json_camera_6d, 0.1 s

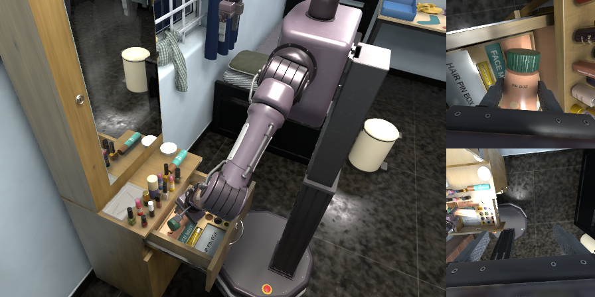R 20 -442 1192, -8 73 68, 41 -60 69, 110. L -157 267 1215, -39 53 75, -66 -73 17, 56. Base. Camera 1730, 8 -73 -68
{"right": {"position": [0.020, -0.442, 1.192], "rotation": [-0.909, -0.333, 0.251, 0.409, -0.599, 0.688], "gripper": 0.110}, "left": {"position": [-0.157, 0.267, 1.215], "rotation": [-0.645, 0.429, -0.633, -0.657, -0.734, 0.172], "gripper": 0.056}, "base": [0.000, 0.000, 0.000]}

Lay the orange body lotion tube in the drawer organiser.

{"right": {"position": [0.020, -0.443, 1.192], "rotation": [-0.909, -0.334, 0.250, 0.410, -0.599, 0.688], "gripper": 0.110}, "left": {"position": [-0.184, 0.291, 1.249], "rotation": [-0.488, 0.522, -0.700, -0.753, -0.658, 0.035], "gripper": 0.051}, "base": [0.000, 0.000, 0.000]}
